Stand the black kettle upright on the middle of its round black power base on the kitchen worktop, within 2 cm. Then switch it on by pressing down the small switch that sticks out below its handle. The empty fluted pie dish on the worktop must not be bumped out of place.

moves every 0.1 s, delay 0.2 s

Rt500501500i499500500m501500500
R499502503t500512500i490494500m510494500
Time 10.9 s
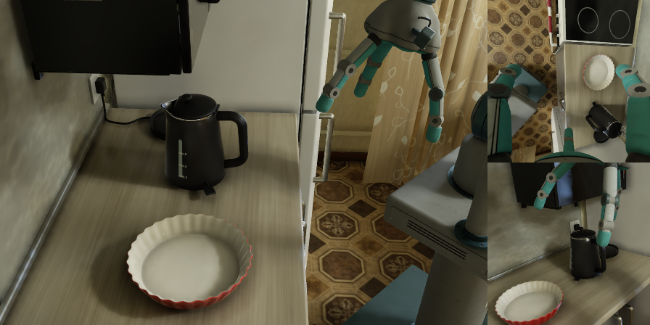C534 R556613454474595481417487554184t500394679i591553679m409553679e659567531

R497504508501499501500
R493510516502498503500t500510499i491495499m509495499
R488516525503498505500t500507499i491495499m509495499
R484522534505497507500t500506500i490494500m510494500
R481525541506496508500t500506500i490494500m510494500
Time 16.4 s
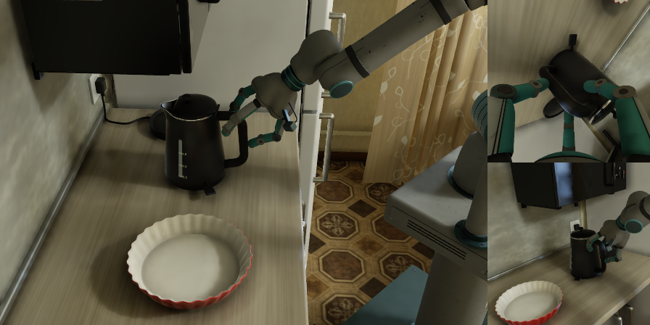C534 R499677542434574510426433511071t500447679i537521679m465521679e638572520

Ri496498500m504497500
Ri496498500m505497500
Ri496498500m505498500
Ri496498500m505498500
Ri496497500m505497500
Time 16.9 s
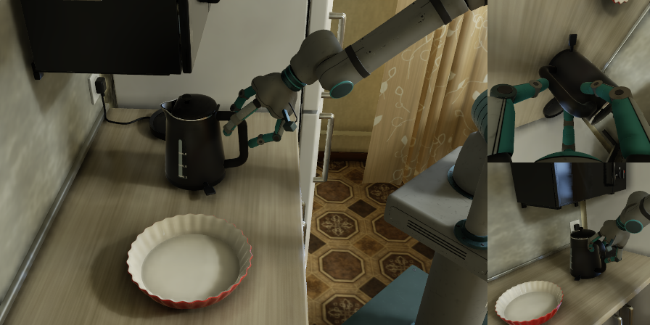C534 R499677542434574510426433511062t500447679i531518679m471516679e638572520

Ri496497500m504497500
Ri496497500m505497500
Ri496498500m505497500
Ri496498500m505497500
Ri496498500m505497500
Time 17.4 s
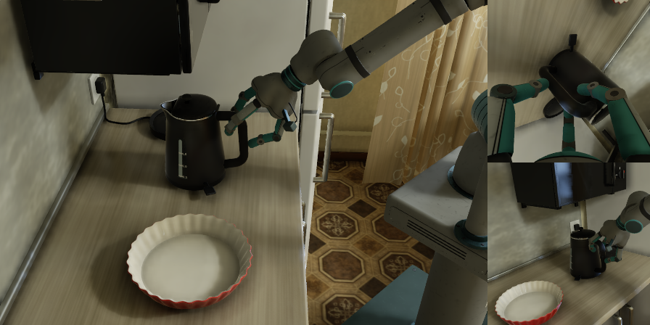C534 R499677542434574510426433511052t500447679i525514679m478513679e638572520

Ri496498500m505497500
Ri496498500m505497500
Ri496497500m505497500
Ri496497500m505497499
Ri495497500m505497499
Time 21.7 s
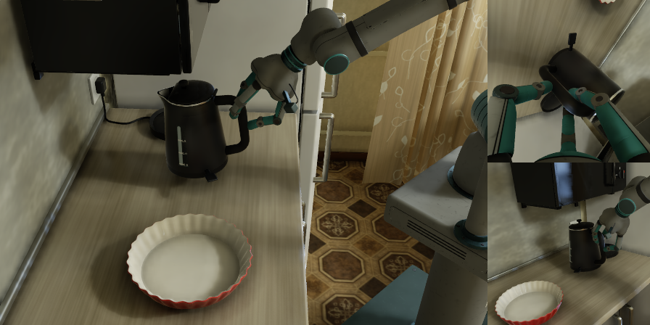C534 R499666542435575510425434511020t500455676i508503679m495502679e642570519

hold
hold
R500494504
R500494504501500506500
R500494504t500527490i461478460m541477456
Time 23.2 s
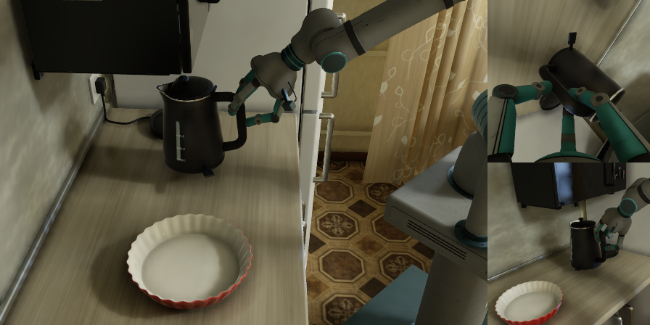C534 R497667548433573510428432511020t500455676i508503679m495501679e639569520

R492497541501502505500
R491497541
R489497540
R489497539501501504500
R489498537
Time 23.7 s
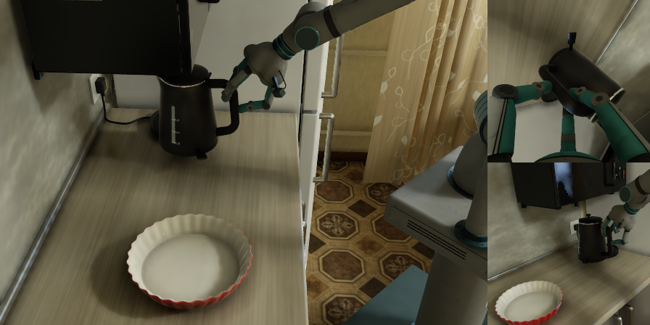C534 R492667569432572511429431512020t500454676i508503679m495501679e628571524

R489497535501501505500
R490497534501501505500
R491496530501501505500
R492496525
R494496520501501505500t500527492i460478458m542477454
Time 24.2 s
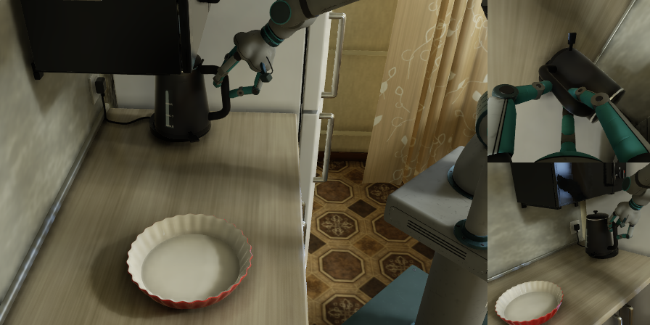C534 R486668590432573513428431513020t500454676i508503679m495501679e617575532

R495496515
R497496510
R498495505
R499495501
hold
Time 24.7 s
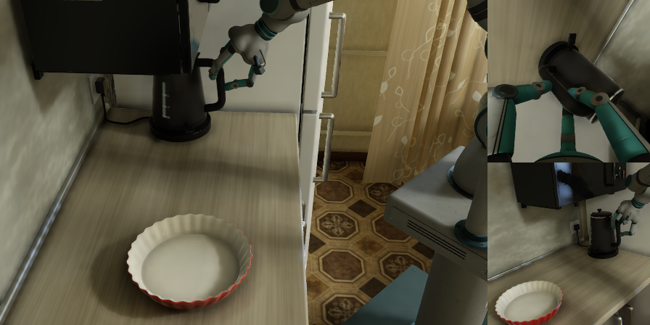C534 R483669599432573513429431514020t500454677i508502679m495501679e613577535

hold
hold
hold
hold
hold
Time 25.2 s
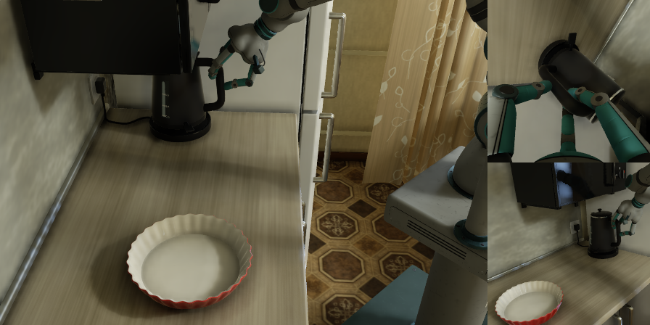C534 R483669599432572513429431514020t500454677i508502678m495501679e612577535

R500496496t500527492m542477453
hold
R500496497
hold
hold
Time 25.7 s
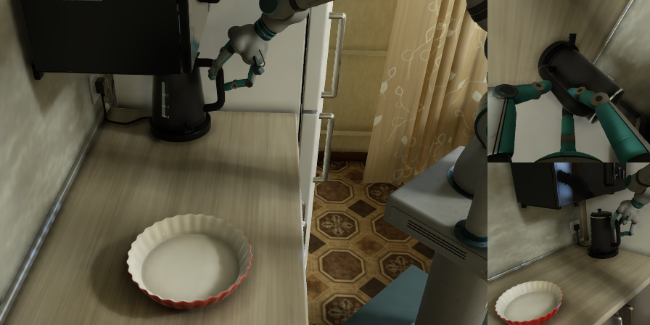C534 R483669599432572513429431514020t500454677i508502678m495500679e613577535

hold
R501496500
R502497500
R503500499t500527492i460478457m542477452
R503502499501500505500
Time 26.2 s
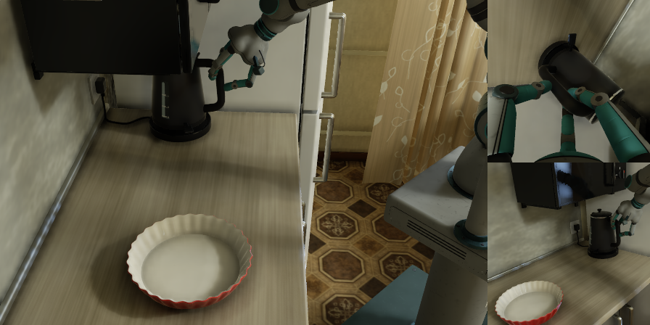C534 R483670599432572513429431514020t500454677i508502678m495500679e613577535

R501503500
R500503499
R500501499
R500499499500500505500
R500498499
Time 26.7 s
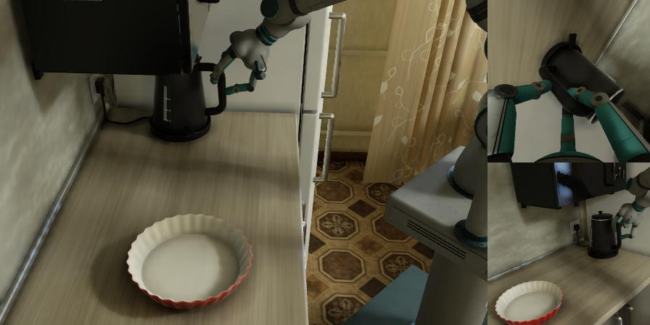C534 R484673599432572514429431513020t500453677i508502678m495500679e612578536

hold
hold
R500500498500500500500t500514497i477487481m525487479
Rt500499500i499500500m501500500
R501500498t500498500i502501500m498501500
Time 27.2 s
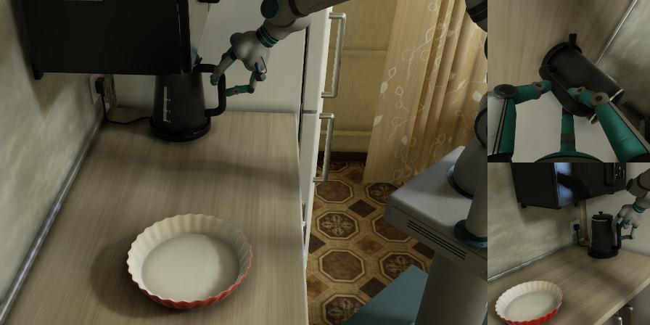C534 R484674599431572513430430514020t500453677i508502678m495500679e612578536

Rt500496500i503502499m497502499
R503504498t500490500i513508498m487508498
R504503499t500474501i531519497m467521497
R503502499t500475501i541526497m457527494
R502501499t500488501i528518501m468520499
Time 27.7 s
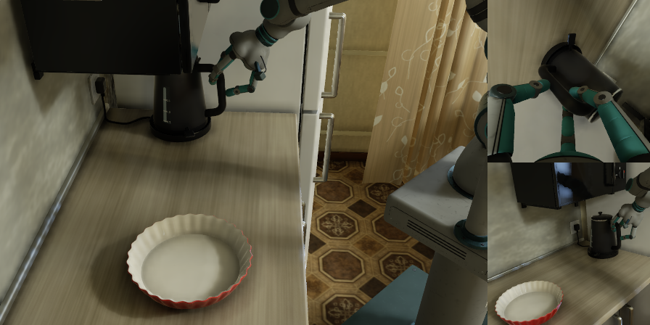C534 R484673599432572514430430514039t500445677i516507678m486506678e613577535

Rt500502500i512508501m486509501
R502501500t500508500i501501502m499501503
R504501499t500509500i498499501
R508499498t500509501
R514498497t500510500
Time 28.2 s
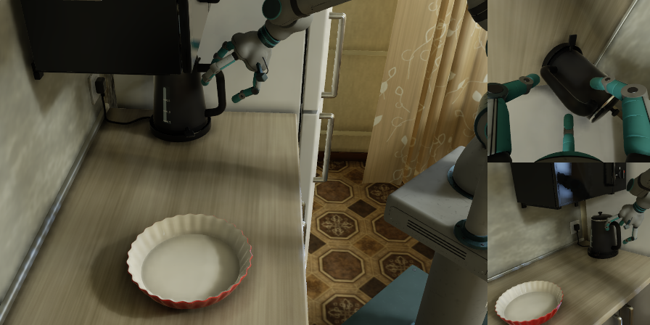C534 R485674599431572514430430514100t500432678i548528678m451528678e613577535

R520497497t500510500
R525497496
R527496495
R526497494
R522497495
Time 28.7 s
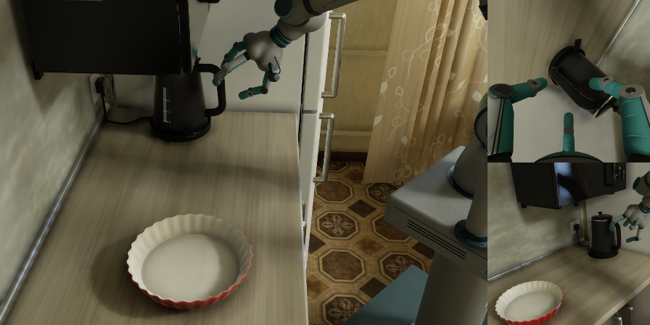C534 R496672597431571514430430514089t500445679i547527679m453527679e623573532

R515498497
R509499499
R505500499
hold
hold
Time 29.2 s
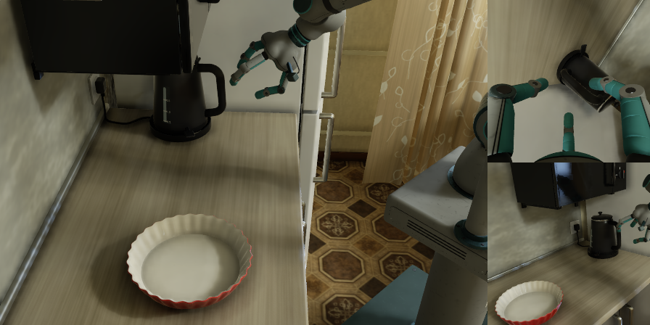C534 R505671595431571514430430514089t500446679i547527679m453527679e629572529

hold
hold
hold
R500500501
hold
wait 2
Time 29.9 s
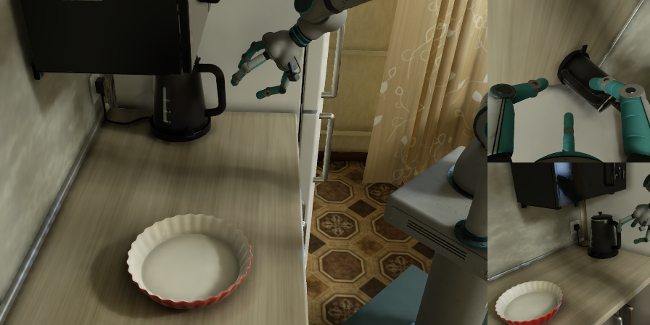C534 R505671595432572513430430514089t500446679i547527679m453527679e629572529

Rt500505501i499500501m501499501
Rt500523504i492497504m507496504
Rt500549501i483494510m515491510
Rt500569488i477492509m521487510
Rt500567475i479493505m519488506
Rt500540480m513492501
Ri493497500m507496499
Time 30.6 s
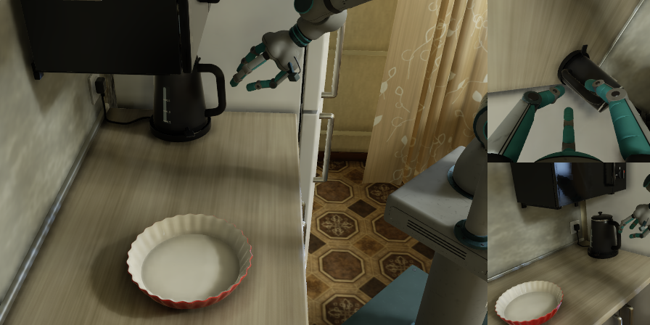C534 R505671595432572513430430514036t500506677i531522689m466519690e629572529

Rt500502498i496497499m504498498
Rt500496503i489491489m507497491
Rt500479513i497493471m505498472
Rt500468518i506498452m500501452
Rt500479511i513504459m491506454
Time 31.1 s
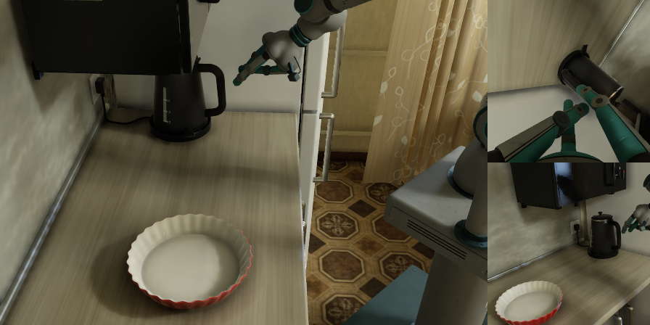C534 R505671595432572513430430514026t500530663i513512683m482510684e629572529

Rt500487507m493506473
Rt500493503i503503487m495504492
Ri503502494m497502496
hold
R499501499499501500500
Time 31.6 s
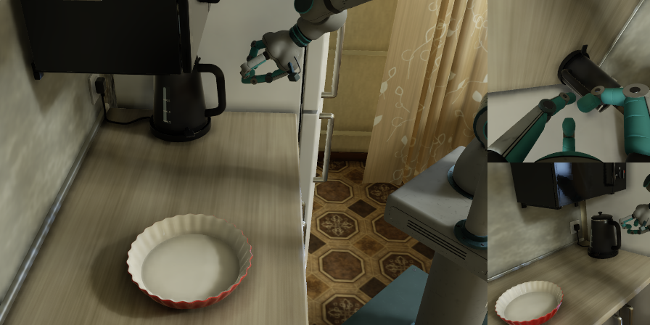C534 R505671595432572513430430514018t500503678i523513634m477514636e629572529

R498502498498502500500m499500499
R495504494496505499500
R491506490493508499500
R488508486491511499500
R486509484490513498500
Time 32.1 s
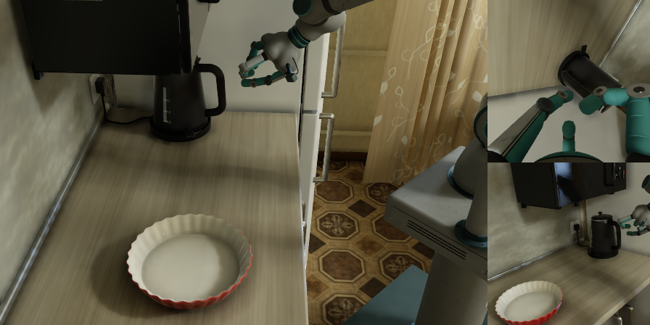C534 R503673593433573514430432521019t500500679i525515632m475514632e627572529

R485509483490514499500
R485510484489514499500
R485510484489514499500
R485511484490515499500
R485510484490515499500
